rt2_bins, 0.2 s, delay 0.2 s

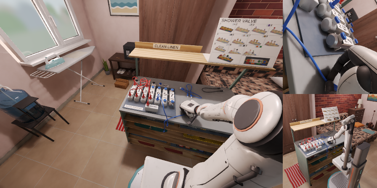R 565 -83 862, 24 -24 -94, 78 62 4, 0, tips 25 57 155, 26 77 157, 10 64 89, -15 62 79, -31 60 72. Base. Head 14 43. Camera 21 176 1541, 71 17 -69, 23 -97 0

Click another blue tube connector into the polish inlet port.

0 131 117 128 128 128 121 255 128 130 127 128 126 127 128 128 128 128 128 128 128 128 128 128 128 128 128 128
